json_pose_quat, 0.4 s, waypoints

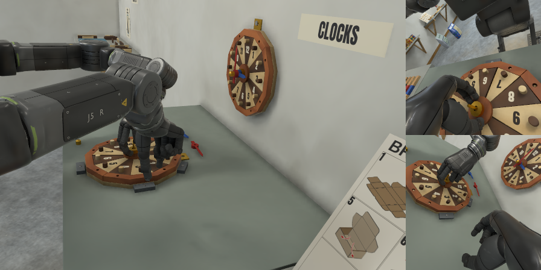R 414 -259 124, 0 0 -100, 64 77 0, 23, tips 15 20 125, 15 73 125, 7 43 74, -10 40 66, -21 39 60. L 419 -1 52, 0 1 -100, 80 60 1, 33, tips 15 -23 125, 24 -72 126, 6 -70 125, -10 -40 59, -21 -39 55. Base. Camera 274 -843 455, 36 85 -39, 93 -37 5
{"right": {"position": [0.414, -0.259, 0.124], "rotation": [0.000, -0.339, -0.941, 0.000], "gripper": 0.023, "thumb": [0.015, 0.020, 0.125], "index": [0.015, 0.073, 0.125], "middle": [0.007, 0.043, 0.074], "ring": [-0.010, 0.040, 0.066], "little": [-0.021, 0.039, 0.060]}, "left": {"position": [0.419, -0.001, 0.052], "rotation": [0.000, -0.445, -0.896, -0.004], "gripper": 0.033, "thumb": [0.015, -0.023, 0.125], "index": [0.024, -0.072, 0.126], "middle": [0.006, -0.070, 0.125], "ring": [-0.010, -0.040, 0.059], "little": [-0.021, -0.039, 0.055]}, "base": [0.000, 0.000, 0.000]}

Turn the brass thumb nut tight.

{"right": {"rotation": [0.001, -0.340, -0.941, -0.003], "index": [0.015, 0.074, 0.125], "middle": [0.007, 0.044, 0.073], "ring": [-0.010, 0.041, 0.065], "little": [-0.022, 0.039, 0.059]}, "left": {"position": [0.420, -0.001, 0.052], "rotation": [0.000, -0.041, -0.999, -0.002], "gripper": 0.034, "thumb": [0.015, -0.022, 0.125], "index": [0.025, -0.072, 0.126], "middle": [0.006, -0.071, 0.126], "ring": [-0.011, -0.041, 0.064], "little": [-0.021, -0.039, 0.058]}, "base": [0.000, 0.001, 0.001]}
